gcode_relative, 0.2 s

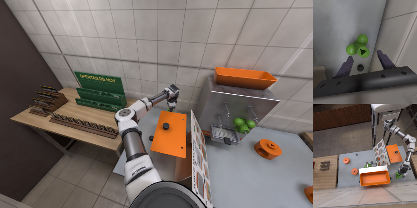R 905 72 126, 30 8 -95, 87 38 30, 71. Base. Camera 252 21 718, 74 19 -65, 24 -97 0

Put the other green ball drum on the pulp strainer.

G91 G1 X0.0 Y0.9 Z-1.8
